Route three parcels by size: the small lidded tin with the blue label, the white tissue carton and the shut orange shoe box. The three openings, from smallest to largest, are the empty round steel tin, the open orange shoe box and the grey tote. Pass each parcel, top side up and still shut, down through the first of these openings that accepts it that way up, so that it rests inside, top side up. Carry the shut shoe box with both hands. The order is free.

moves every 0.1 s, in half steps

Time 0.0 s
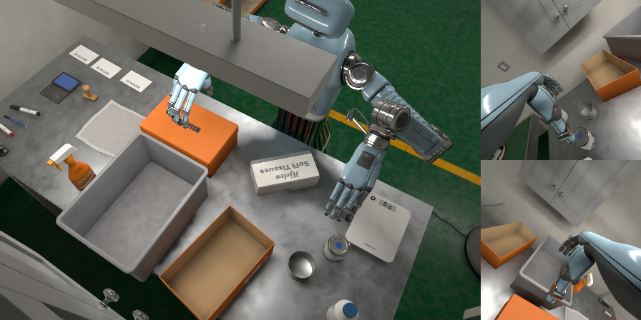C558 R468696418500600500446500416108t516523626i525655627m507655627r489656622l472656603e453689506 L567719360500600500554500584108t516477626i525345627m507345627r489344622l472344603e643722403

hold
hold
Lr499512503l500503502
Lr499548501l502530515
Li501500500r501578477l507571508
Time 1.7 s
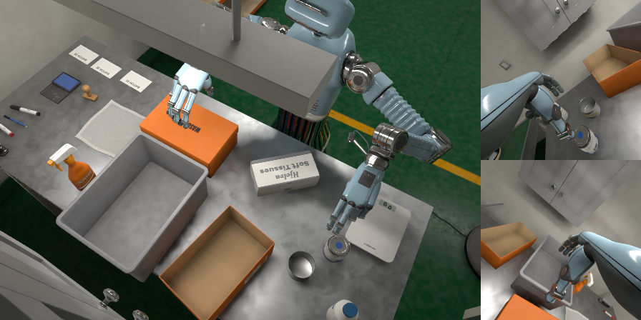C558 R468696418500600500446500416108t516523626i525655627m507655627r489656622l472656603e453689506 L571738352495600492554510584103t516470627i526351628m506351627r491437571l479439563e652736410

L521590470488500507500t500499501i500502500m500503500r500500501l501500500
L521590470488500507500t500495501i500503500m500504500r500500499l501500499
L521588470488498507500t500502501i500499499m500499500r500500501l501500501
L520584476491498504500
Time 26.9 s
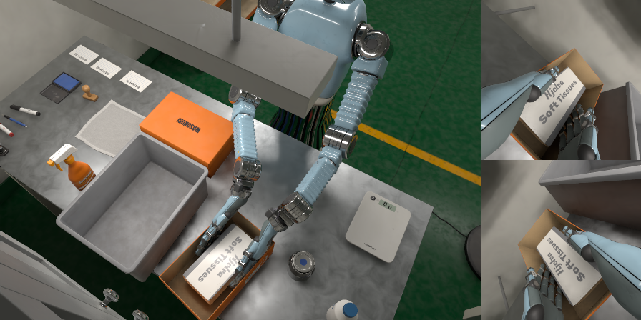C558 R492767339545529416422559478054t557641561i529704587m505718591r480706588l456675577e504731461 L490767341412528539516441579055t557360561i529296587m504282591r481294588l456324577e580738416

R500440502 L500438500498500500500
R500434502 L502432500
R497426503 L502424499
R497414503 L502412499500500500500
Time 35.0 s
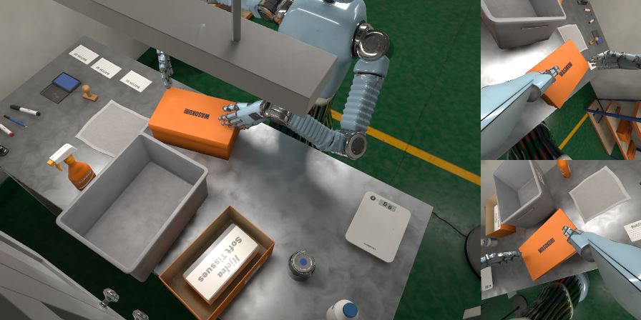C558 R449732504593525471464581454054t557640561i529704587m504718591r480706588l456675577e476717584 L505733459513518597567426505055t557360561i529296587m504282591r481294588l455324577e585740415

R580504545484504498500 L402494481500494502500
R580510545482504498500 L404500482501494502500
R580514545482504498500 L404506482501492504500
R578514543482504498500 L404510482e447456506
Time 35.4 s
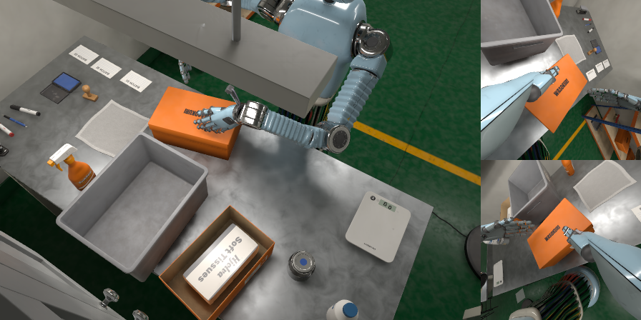C558 R466733514591521464462574445054t557641561i529704587m504718591r480706588l456675577e496729594 L483732455510517598568427506055t557360561i529296587m504282591r481294588l455324577e570732417

R551510526488502499500 L404512482499494504500e449440498
R519504508496500499500 L408512481499492504500e447446508
L440508486
R498500500 L479502495
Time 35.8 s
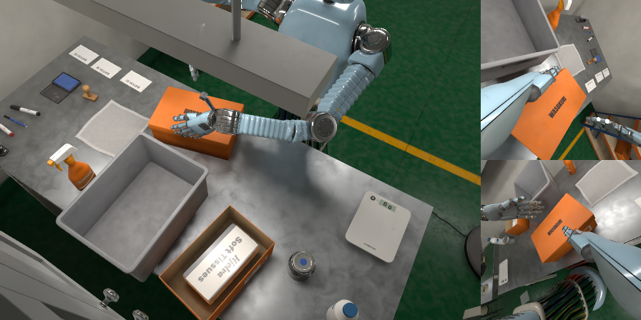C558 R475735518590518461460571442054t557641561i529704587m504718591r480706588l456675577e505733596 L463735451507517598569428507055t557360561i529296587m504282591r481294588l455324577e559721419

hold
hold
R500538498 L500538500500498502500
R499576496 L500578502500496502500
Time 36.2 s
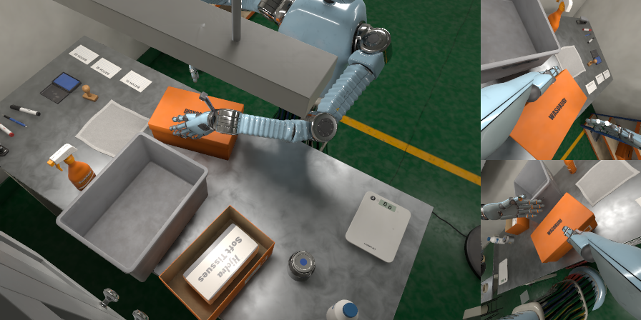C558 R475738518591518461461571441054t557640561i529704587m504718591r480706588l456675577e506735596 L462738451505518598570429509055t557360561i529296587m504282591r481294588l455324577e560723419

R501588494 L501590504
R501588494500500500500 L503588507
R497586493 L504586509
R498578489 L506580512
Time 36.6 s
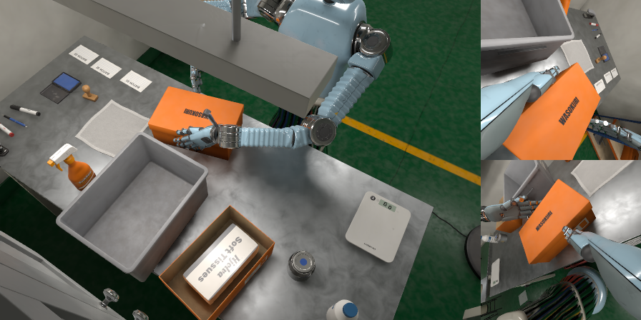C558 R475758517591517462462571441054t557640561i529704587m504718591r480706588l456675577e511743592 L462758452504518598570429510055t557360561i529296587m504282591r481294588l455324577e562733424

R497550485 L506550518500500500500
R494520480 L509520525
R490506479502504500500 L509506523500494500500
R489500479500510500500 L510502519500486498500
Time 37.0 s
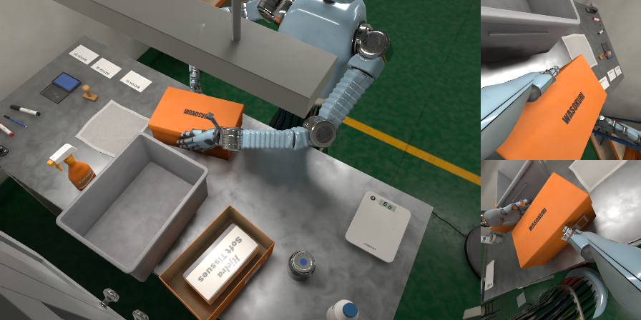C558 R474765513591517461462571441054t557640561i529704587m504718591r480706588l456675577e511746590 L464765456504517598570429510055t557360561i529296587m504282591r481294588l455324577e565739426

R485496478500516500500i500499502 L513500515502478499500
R485496478499520498500i502500501 L515498516504472499500r499501501e546530496
R483498476499520498500i503500501 L515498516506470499500r499501502l500502503e544528498
R484498474499520498500i504501499 L513498515506468499500
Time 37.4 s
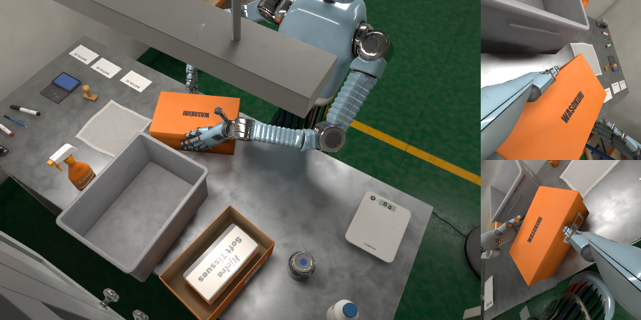C558 R469764508584516448454572448054t557640561i527704588m504718591r480706588l456675577e512747589 L466765459482518597566429525055t557360561i529296587m504281590r481293586l455324575e574745425

R484498472497520497500i504501499 L510498517508468500500r499502503l500502503
R484498472497520497500 L510498519508470500500m500501501
R486496470497518497500i503500501e506518483 L510498519506470499500e524522512
R487496468497518495500i503500500 L510498519506470499500r500502503l500501502e521514507
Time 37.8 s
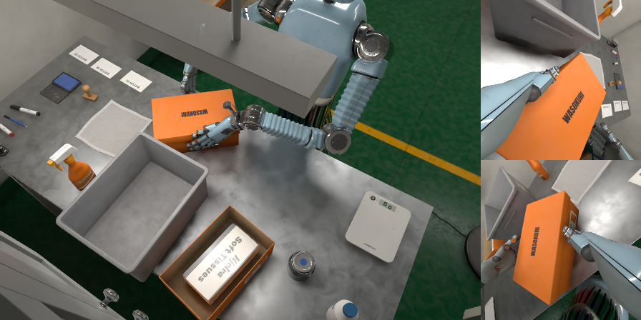C558 R465764502576515436448572455055t557640561i529706584m504718591r480706588l456675577e514750586 L467764461461516591559429537055t557360561i529296587m504282591r480294587l455325576e581751427

R487496468497520495500 L510498519508470502500e516522518
R489496467497520497500i502498504 L508498520508470502500e511532533
R490498465497520497500i501497504 L505498522506470501500m500501501r500502503e504536544
R488496462497518497500i501497504m501500500 L505498524506468501500r500502504e501534549
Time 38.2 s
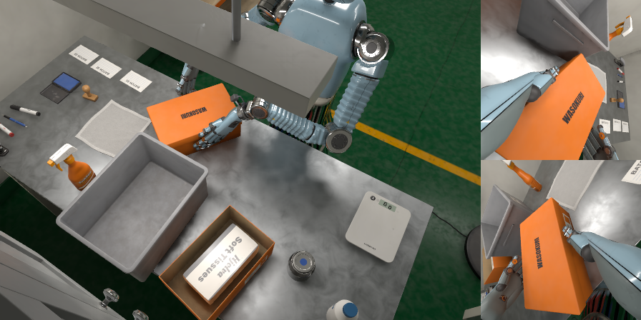C558 R461764495564513424443573463056t557640561i531706584m504719590r480706588l456675577e515754583 L468764464441514579549428549055t557360561i529296587m504282591r480294587l455325577e584757433

R490496463497518497500i500498502 L503498523507468504500
R492496463497520497500i500497505 L503496523507470504500m500501503
R492496463495520497500i499497505m501498503 L502496525505470503500m500500502
R490496465495518497500 L500498525505472503500m500500501
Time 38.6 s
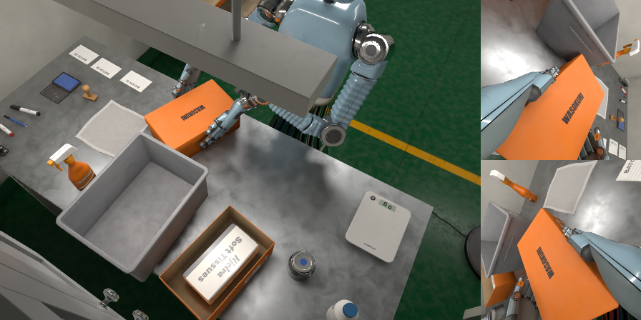C558 R456763486549511414437574474055t557640561i531704586m505720588r480707585l456675577e516757579 L468764467421512560534427559055t557360561i529296587m504282592r480294587l455325577e583763446

R495498476i499498504m501497504 L498498516505482503500
Ri499498503m500497504r500498504 L496498509
Ri499500500 Lm500500499l500501502
Ri499501498m500497505r500497504l500498503 Lm500501500
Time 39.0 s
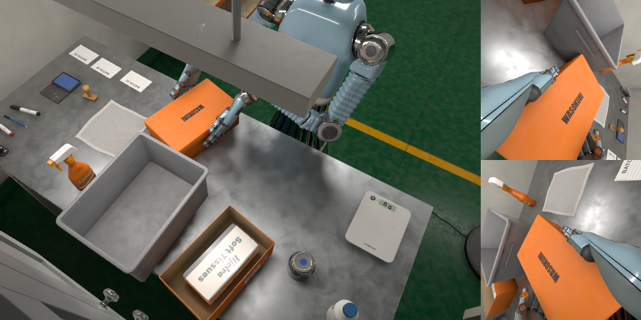C558 R455764484545512411436574477053t557640561i530702590m505717591r480708585l456677574e515758577 L468764468416512553529427562055t557360561i529296587m505282591r481293587l455324576e582765451

R508494494m500499503r500498504l499498504 L496494507m500501501r500503505
R508480494i500502498m500499503r500497504l499498504 L496478507
R507460496m499498504r501497505 L496458507m500501503e483490492
R507436497m499498503r501497505 L496436509m500501502r499503506e471482485
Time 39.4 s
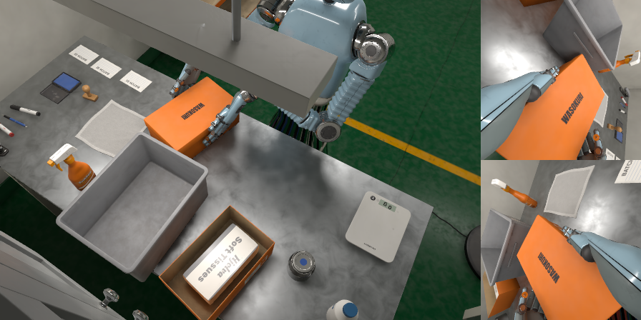C558 R455761484545512411436573477054t557640561i529704587m505718592r480707586l455677575e513757578 L469761468416512553528427562055t557360561i529296587m505282591r481293586l455324576e580764450

R510418500495500497500 L497418514m500501502l500502503e458468468
R512412503m500499502r501497505 L498410516r499504506e451454456
R512410503 L499406514505504505500m500501502r499502504e450448458
R510408502m500499501 L499406514r499503505e450442458
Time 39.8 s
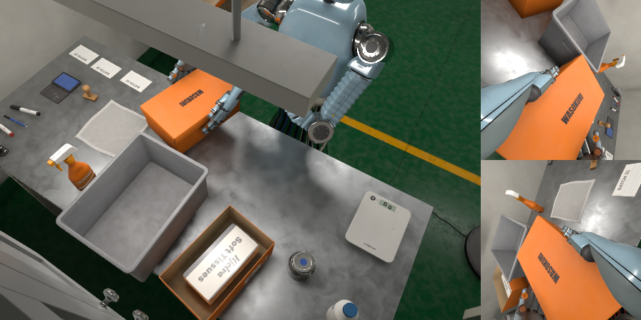C558 R456741486543512411436573478054t557640561i529705587m505717593r480706587l455676575e503751581 L469741469416512553529427562055t557360561i529296587m505282591r480293587l455324576e569754442

R510408502 L498408516r499503505l500502503e448434459
R510408500m500500501 L499408514r500505507e450426458
R510410494m500500501l500498503 L498410510r500504506l500502504e456420459
R498422473r501497505 L489420487e470426460
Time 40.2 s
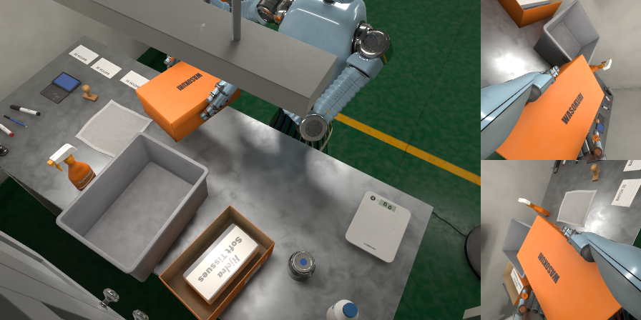C558 R456722487543512411436573479054t557640561i529705587m505718592r480706587l455677575e490741582 L470722471416511553529427562054t557360561i529296587m505282592r480294587l455324576e558738432

R488434448495492497500m500500499l500497504 L478432464503500505500e484446470
R478454427495490495500m500499500r501497506l500497505 L470452444505498505500e497468477
R474472418495492495500m500500501l500497505 L466470435505498505500
R471484413493492496500m500500501 L465484430505496505500
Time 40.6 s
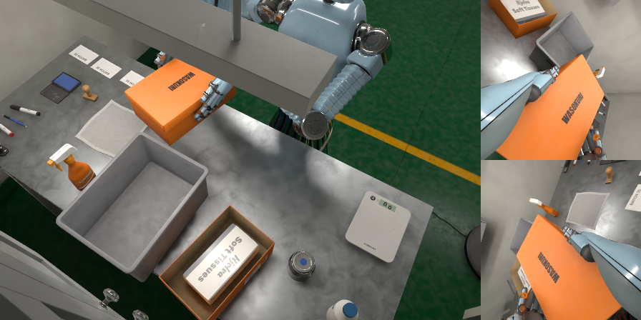C558 R450712474547512413437574476054t557640561i529705587m505718591r480707587l455676575e473730574 L464712458414512550527427563055t557360561i529296587m505282592r480294587l455324577e556728426

R471492413493492496500 L465490430505496505500
R471496413495492497500m500500499r500497505l500496506 L465496430505496505500l500502503
R471496413495492497500 L465496430505496505500e512492484
R471498413495492497500m500499500 L465496430504494507500e509488486
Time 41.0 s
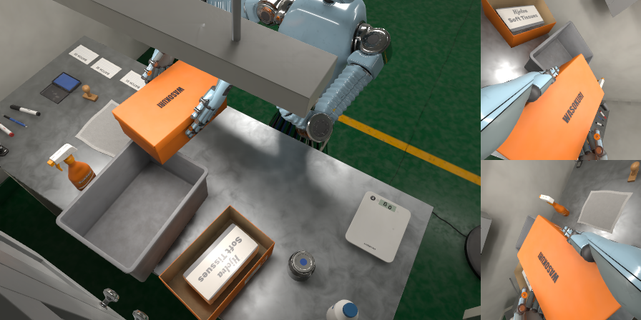C558 R443711458552512415438574473054t557640561i529705587m505718592r480707587l456676576e463722563 L458712444413512547524427564055t557360561i529296587m505282591r480294587l456325577e558725422

R473498414495494497500m500500501r501497505l500496506e467490431 L463496430504494507500r499504507
R473498414495494495500 L463498430505496505500m500502502
R471500411493494494500r501497505l500496506 L465498430505496505500
R471498411493494494500m500499500l500496507 L465498430503494505500
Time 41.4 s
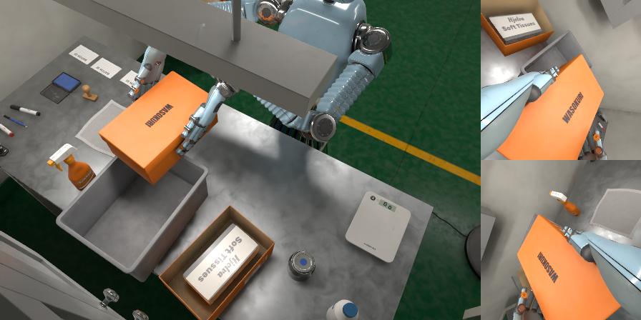C558 R435712441556512418440574470055t557640561i529705587m505718592r480706588l456675577e455718548 L451712426410512542521427565054t557360561i529296587m505282591r480293587l456325577e559722420

R473498412495492497500m500500499r501497505 L463498432503494505500m500502504r500505507
R473500412495492497500m500500499l499497506 L463498432505494505500m500502504
R473500412495494495500r501497504l499498504 L463500432505494505500
R473500412495494495500 L463500432504494507500m500501502e485472501
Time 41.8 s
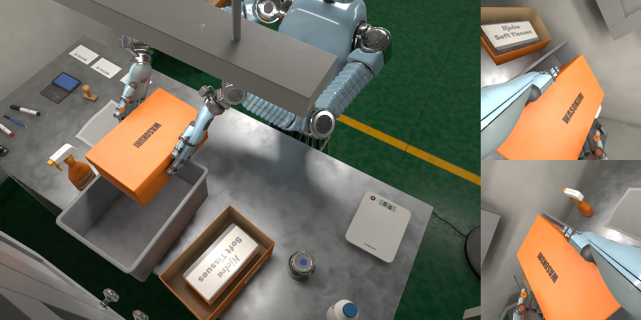C558 R427712423561512421441574466054t557640561i529705587m505718592r480706589l455675578e452716528 L444712409408512537517427566054t557360561i529296587m505283593r480294588l456325577e556717419

R473500412495494497500l500498503 L463500432504496507500
R474502410495494497500l500497505 L465500432505496505500m499500501r499504507
R473502412495494495500l500497504 L463500432505494505500l499501502
R473500412495494495500l500498503 L463498432503494505500
